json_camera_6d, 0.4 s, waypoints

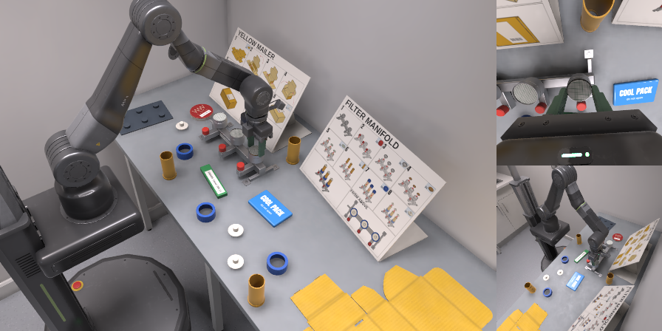R 26 -58 1439, 0 70 71, 58 58 -57, 48. Base. Camera 1087, 0 -70 -71
{"arm": {"position": [0.026, -0.058, 1.439], "rotation": [0.811, -0.418, 0.408, 0.585, 0.578, -0.569], "gripper": 0.048}, "base": [0.000, 0.000, 0.000]}

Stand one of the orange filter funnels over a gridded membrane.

{"arm": {"position": [0.026, -0.060, 1.432], "rotation": [0.811, -0.417, 0.409, 0.584, 0.579, -0.569], "gripper": 0.062}, "base": [0.000, 0.000, 0.000]}
